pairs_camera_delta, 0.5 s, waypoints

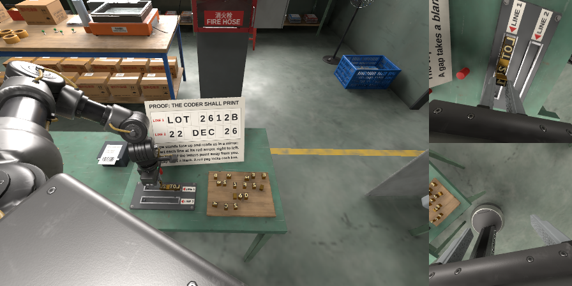R 463 133 343, 0 64 77, 88 36 -30, 110. L -226 155 756, 0 65 76, 1 76 -65, 19. Base. Head 28 50. Camera 743, 0 -64 -77

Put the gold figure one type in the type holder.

R: position x=+1 y=+0 z=+0 | L: position x=-18 y=+2 z=+6 rotation rx=+0.0 ry=+1.1 rz=+1.4 grip=-9 | base forward=+0 left=+0 turn_left=+0.0 | head pan=-0.1 tilt=+0.0
